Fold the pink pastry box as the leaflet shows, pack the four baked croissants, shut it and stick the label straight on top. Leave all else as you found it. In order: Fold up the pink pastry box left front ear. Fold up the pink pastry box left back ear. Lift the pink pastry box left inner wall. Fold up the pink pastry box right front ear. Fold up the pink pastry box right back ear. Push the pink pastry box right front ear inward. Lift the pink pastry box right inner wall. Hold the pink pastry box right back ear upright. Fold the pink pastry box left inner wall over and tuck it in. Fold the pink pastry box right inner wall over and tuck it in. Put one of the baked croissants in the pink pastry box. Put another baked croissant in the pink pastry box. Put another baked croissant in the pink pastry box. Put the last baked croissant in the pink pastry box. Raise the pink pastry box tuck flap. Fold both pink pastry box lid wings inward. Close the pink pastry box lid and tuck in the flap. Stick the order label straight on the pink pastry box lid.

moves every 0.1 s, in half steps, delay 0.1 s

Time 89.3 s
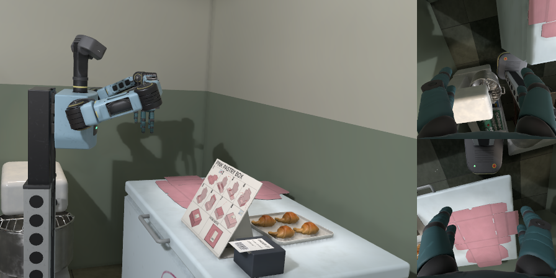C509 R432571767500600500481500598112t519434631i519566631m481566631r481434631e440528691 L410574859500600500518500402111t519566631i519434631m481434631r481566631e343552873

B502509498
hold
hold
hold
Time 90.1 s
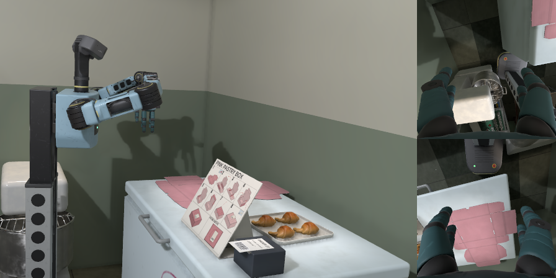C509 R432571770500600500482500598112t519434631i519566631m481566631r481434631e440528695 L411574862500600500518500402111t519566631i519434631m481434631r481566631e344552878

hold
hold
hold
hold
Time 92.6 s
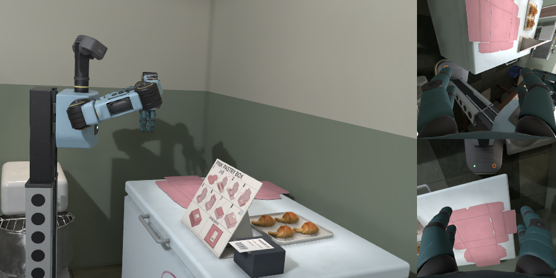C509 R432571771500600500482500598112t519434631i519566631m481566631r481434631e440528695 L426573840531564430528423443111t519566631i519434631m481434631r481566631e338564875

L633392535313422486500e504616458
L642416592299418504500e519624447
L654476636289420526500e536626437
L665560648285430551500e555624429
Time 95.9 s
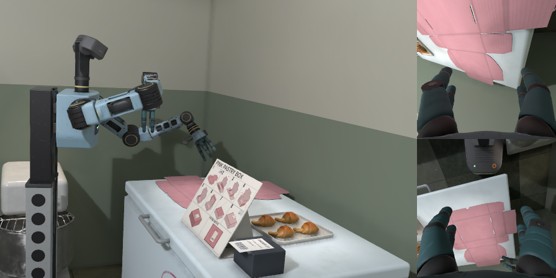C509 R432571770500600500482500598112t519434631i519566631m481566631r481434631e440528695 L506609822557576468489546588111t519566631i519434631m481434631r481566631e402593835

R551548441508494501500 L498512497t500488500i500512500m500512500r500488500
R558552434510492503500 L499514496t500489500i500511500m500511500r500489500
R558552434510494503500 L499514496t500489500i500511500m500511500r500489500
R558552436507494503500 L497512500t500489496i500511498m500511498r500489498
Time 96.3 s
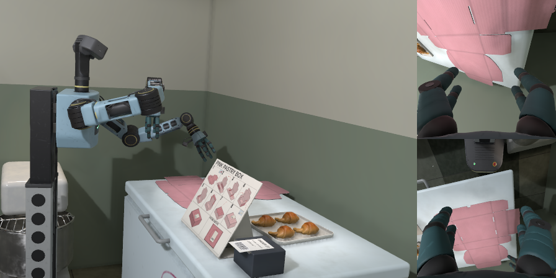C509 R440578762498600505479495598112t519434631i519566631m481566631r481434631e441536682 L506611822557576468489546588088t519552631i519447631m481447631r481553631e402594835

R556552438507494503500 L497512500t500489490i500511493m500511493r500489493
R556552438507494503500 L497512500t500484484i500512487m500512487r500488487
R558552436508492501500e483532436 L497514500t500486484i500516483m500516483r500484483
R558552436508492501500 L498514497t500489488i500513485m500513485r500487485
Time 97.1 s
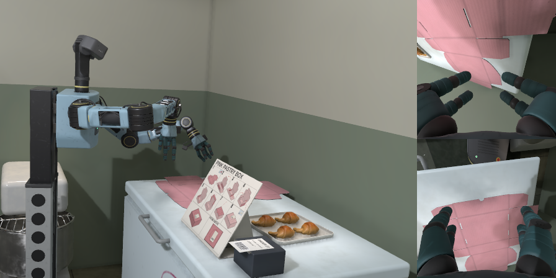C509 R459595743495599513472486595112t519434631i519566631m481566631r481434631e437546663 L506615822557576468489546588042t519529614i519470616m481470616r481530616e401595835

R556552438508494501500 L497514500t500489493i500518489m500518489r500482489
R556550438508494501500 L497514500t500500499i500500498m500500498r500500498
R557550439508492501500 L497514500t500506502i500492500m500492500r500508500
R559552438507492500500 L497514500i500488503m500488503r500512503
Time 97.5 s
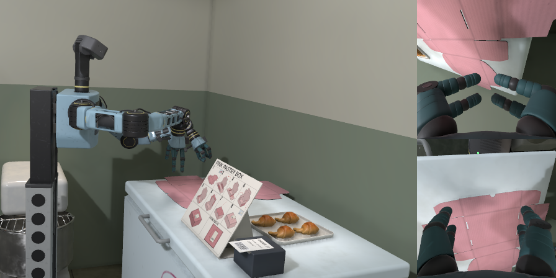C509 R468603733493598518469480593112t519434631i519566631m481566631r481434631e433552656 L506618822557576468489546588016t519518607i519485608m481485608r481515608e400596835

R559552438507494500500 L497514500
R559552438507494500500 L497514500
R556552438508494501500e499514498 L497514500t500501500
R554548442508494501500e498516501 L497512500
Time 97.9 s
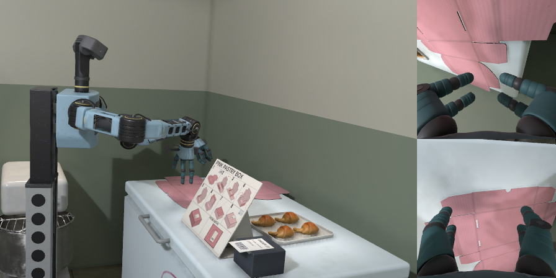C509 R478612723491597523465476590112t519434631i519566631m481566631r481434631e431556654 L506620822557576468489546588035t519526611i519474611m481474611r481526611e400597834

R539534458e505508507 L497508500
Re505506507
hold
hold
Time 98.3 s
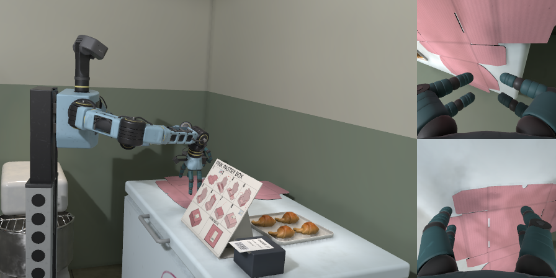C509 R486619715489596526463472588112t519434631i519566631m481566631r481434631e431557654 L506622822557576468489545588036t519526611i519474611m481474611r481526611e399597834

hold
L498498501
hold
hold
R496498501
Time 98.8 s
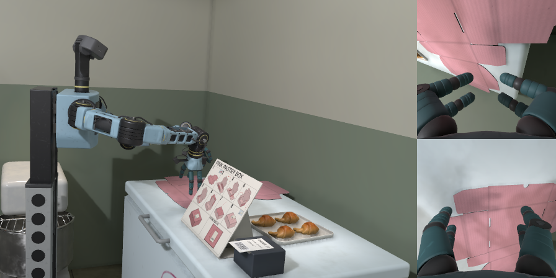C509 R486619715490596526463472589112t519434631i519566631m481566631r481434631e431557653 L506622822557576468489546588036t519526611i519474611m481474611r481526611e400597834

R494496502
hold
hold
hold
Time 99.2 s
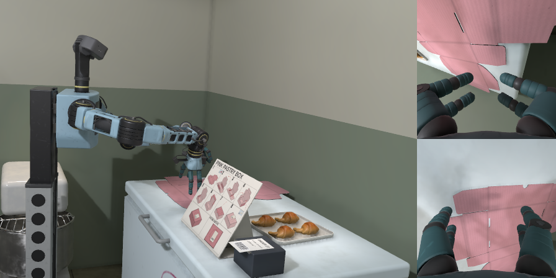C509 R485618715490596526463472589112t519434631i519566631m481566631r481434631e431557653 L506622822557576468489546588036t519526611i519474611m481474611r481526611e400597834

R500530493 L498530494
R501560487 L498558487
R500578483 L500578483
R500574486 L498574484
R499558488 L497558490
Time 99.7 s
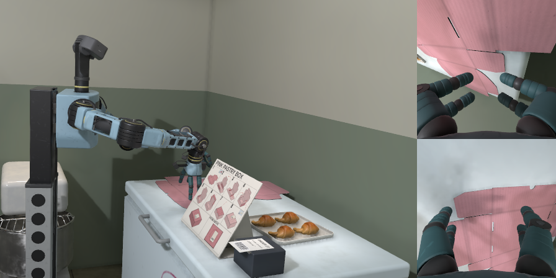C509 R486627713489596526463472589112t519434631i519566631m481566631r481434631e431561654 L506631820557576468489546588036t519526611i519474611m481474611r481526611e399599832

R498540494 L497540495
R497522500 L497522500
hold
hold
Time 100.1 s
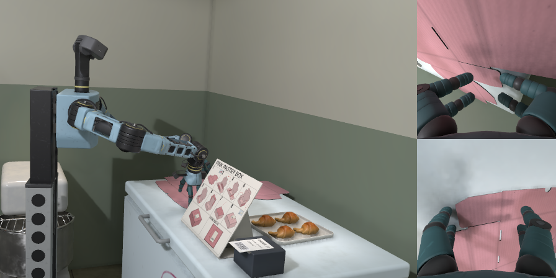C509 R486634712489596526463472589112t519434631i519566631m481566631r481434631e431563654 L506637819557576468489545588036t519526610i519474611m481474611r481526611e398600831

L497504500
Lt500502501
Lt500502502
R495500503 L495502496
R488500511 L493500493t500503502
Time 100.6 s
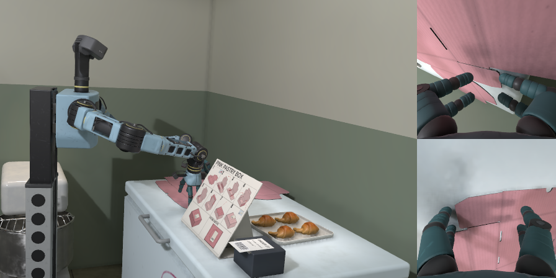C509 R486634712490596525463473589112t519434631i519566631m481566631r481434631e431563654 L506638819557576468489545589035t519525610i519474611m481474611r481526611e398600831

R473500517501502502500 L487500492t500503502
R452500519501506502500 L478500494500502500500
R437500518500508500500 L470502499500506500500t500503502
R424500518500510500500t500502501 L462502502500508500500
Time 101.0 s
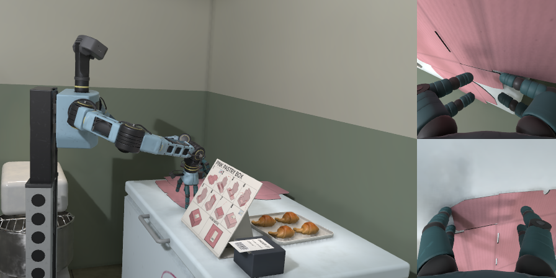C509 R481634714490596525464473589112t518433631i519566631m481566631r481433631e430563653 L505637818557576468489545589036t519526611i519474611m481474611r481526611e397601831

R421500517501510502500 L456502507497510500500
R421500520503510500500e477490472 L455502510497510500500
R421500520503510500500r500502501e475494471 L454502511497512500500
R421500520501510502500e477494475 L454504511500512500500
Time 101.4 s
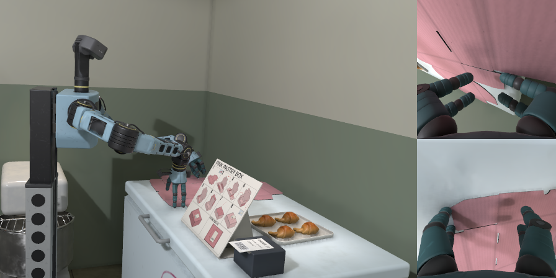C509 R469634717492596526469473591112t518433631i519566631m481566631r481433631e425563648 L498637819555576465494545589036t519527611i519474611m481474611r481526611e392603834

R421500520501510502500e479496478 L453504509500512500500
R422500519501510502500 L454504508500512500500
R425500519501510502500t500502501 L454502508498512501500t500503501
R430500519502510503500 L456502507498510501500
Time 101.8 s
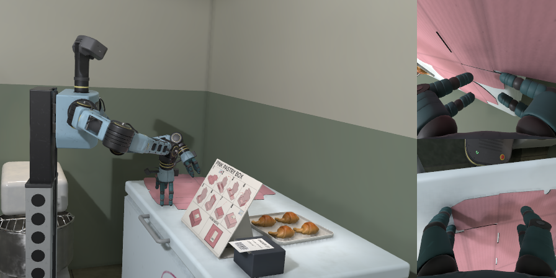C509 R457634720494596526474473593112t518434631i519566631m481566631r481434631e422561643 L491637821553576462500545589036t519526611i519474611m481474611r481526611e387606837

R433500516501508502500 L457504506498510501500
R439500514501508502500t501502500 L462502505500510500500
R442500515501508502500 L464502504500508500500t500502500
R443500514503508500500r500501500 L466500504500508500500
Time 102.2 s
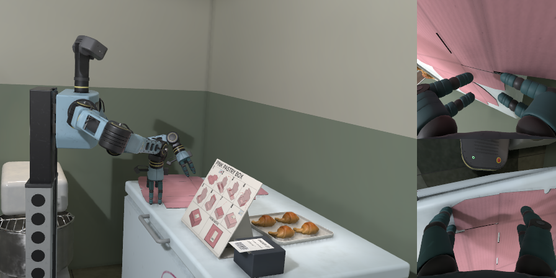C509 R446634723495596526479473594112t519435631i519566631m481566631r481434631e419561641 L485638822550576459505545589037t519528612i519474611m481474611r481526611e382607839

R452486512 L464482504497506502500t500501500
R467458509500504500500 L462452502496502505500t500501500e487496509
R494448516496502501500 L444440498495498513500e479498512
R523458533490500500500t499499500r500499500 L414450490494494519500t500500499e459504512
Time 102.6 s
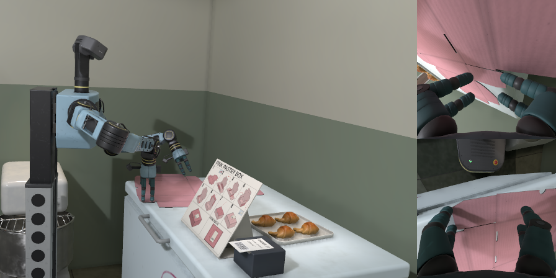C509 R439631725496596527482473595112t519436631i519566631m481566631r481435631e417561640 L479634822548576457507546589037t519527612i519474611m481474611r481526611e378608841

R545482552486500498500 L388472484493492527500t500499499e439512514
R558496564482500496500 L373486480492490530500
R561502567482500496500t500499500 L367490480491490531500
R561502567482500496500 L364492479491490531500
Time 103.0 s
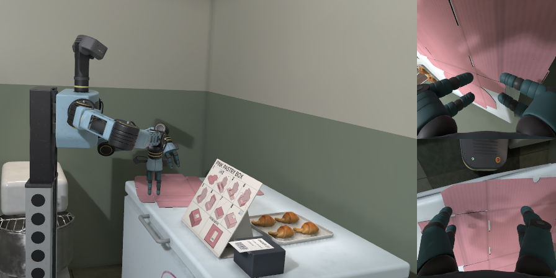C509 R447628732496598519482481596112t518434631i519566631m481566631r481434631e426561648 L462629820540581456495549587036t519526611i519474611m481474611r481526611e369609843

R562502566482500496500 L363492477489490533500
R562504566481500494500 L363492477489490533500e420504498
R562504566481500494500 L363492477490490534500e417500498
R562506566481500494500 L364492479492490533500e412484514
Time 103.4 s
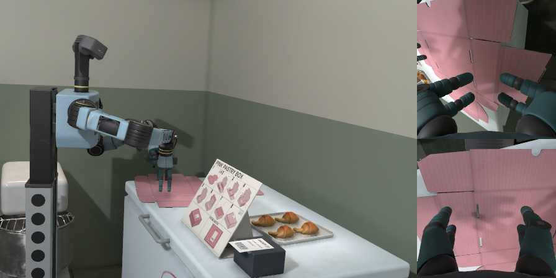C509 R457628743498600508482491598112t519434631i519566631m481566631r481434631e436562664 L440628817529584454481552583036t519526611i519474611m481474611r481526611e355610845

R551504554485500496500 L387494483493492527500e425478519
R532502534 L426496486
L465498493497498510500
R504500502500500497500
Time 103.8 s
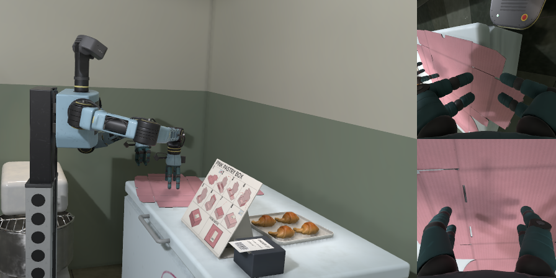C509 R465629751499600500482500598112t519434631i519566631m481566631r481434631e442562679 L423627814520586452471552580036t519526611i519474611m481474611r481526611e342608847

hold
hold
hold
hold
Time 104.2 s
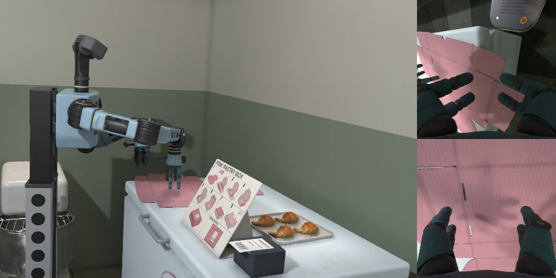C509 R465629751500600500482500598112t519434631i519566631m481566631r481434631e442562679 L422627814518586452470551580036t519526611i519474611m481474611r481526611e341608847

R498500497
R499500496
hold
hold
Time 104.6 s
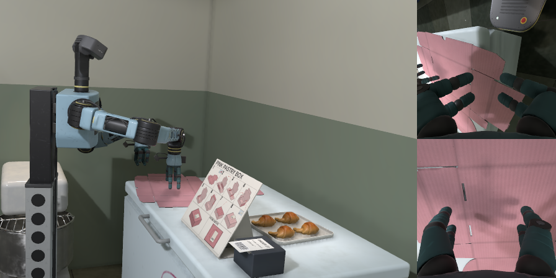C509 R465629751500600500482500598112t519434631i519566631m481566631r481434631e442562679 L422627814518586452470551580036t519526611i519474611m481474611r481526611e341608847

hold
R504530499500498500500 L499536496500498500500
R510556500500496500500 L500572493500496500500
R510568500 L500580493
R507556500 L499562496
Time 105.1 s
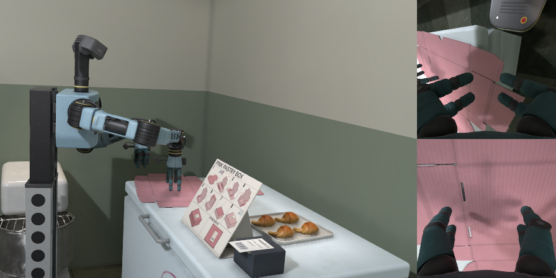C509 R466633751500600500481500598112t519434631i519566631m481566631r481434631e442563680 L423631814518586452469552580036t519526611i519474611m481474611r481526611e340608846

R502534499 L498534497
hold
Rt500501500r500501500
R499516498
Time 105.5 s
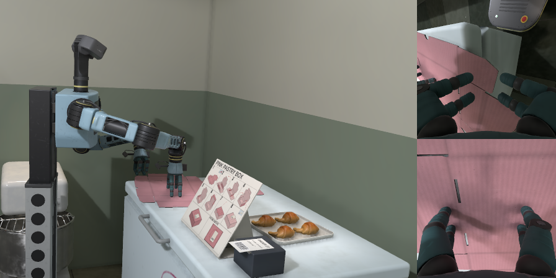C509 R467638752500600500480500598112t519433631i519566631m481566631r481433631e441566681 L422639813519586452468552580036t519526611i519474611m481474611r481526611e338608844

Rt500502500
Rt500502501
Rr500502501
Rt500503501
Rt500503501 L503498500
L506498501
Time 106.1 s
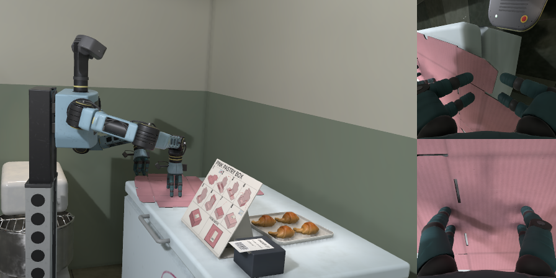C509 R467638752500600500480500598112t519433630i519566631m481566631r481433631e441566681 L422640813519586452468551580036t519526611i519474611m481474611r481526611e338609844

Rt500503502r500503501
L503500500
hold
hold
R499516498500498500500t500504501
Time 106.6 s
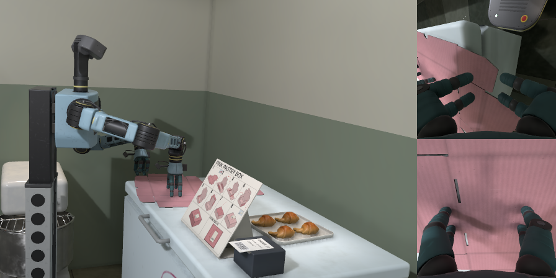C509 R467638752500600500480500598112t519433631i519566631m481566631r481433631e441566682 L423639813519586452468551580036t519526611i519474611m481474611r481526611e338609844

L500500497
Rr500503501 L503500488
Rr500503502 L505500479
L505500479
Rt499504502 L503498488498500504500
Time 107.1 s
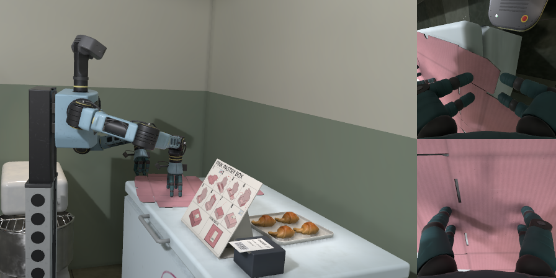C509 R467638751500600500480500598112t519434631i519567631m481566631r481434631e441566681 L423640812519586452468551580036t519526611i519474611m481474611r481526611e339609844

Ri500499501 L503494493493500517500
L507490495486500535500
L508488494481502548500e581498523
Rt500505502r500504501 L508488494477504554500e588486537
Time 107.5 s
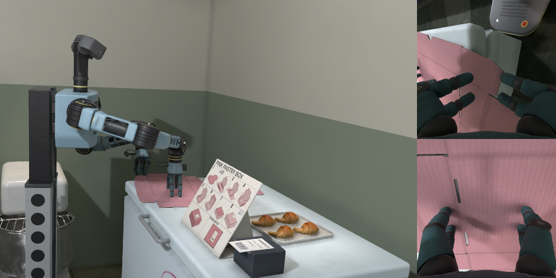C509 R467638752501600500480500598112t518433631i519566631m481566631r481433631e441566681 L423639811509585449463551578037t519527611i519474611m481474611r481526611e346610845

R499516498 L508490494478504555500e587472546
L508492494479506557500e586466544
L506492491481510556500e587464536
Rr500504502 L505494489483518552500t500499499e587466526
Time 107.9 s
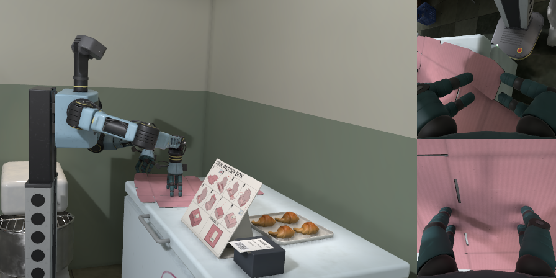C509 R467638751500600500479500598112t518433631i519566631m481566631r481433631e441566681 L424637810485579440452547574037t519527611i519474611m481474611r481526611e357606851

Rt500505502i500499500 L502494489490524537500e577470518
Re501500504 L501496487495532521500e564472513
Rr500505502 L496498488499542508500e560470511
Rt500506502 L493500487498552501500t500499499e562466507
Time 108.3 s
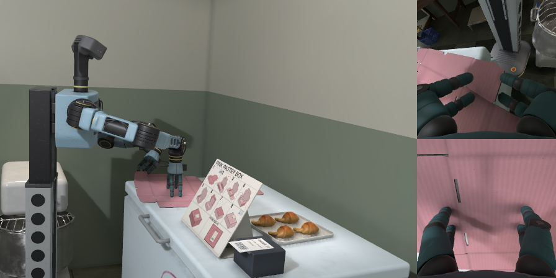C509 R467638751500600500479500598112t519433631i519566631m481566631r481433631e442566681 L423636809460568438450541577037t519527611i519474611m481474611r481526611e370601854

L492500489500558500500e567464504
L492500489500562500500e568464498
L490500490500564500500e567464494
L489496491499562496500e558462498
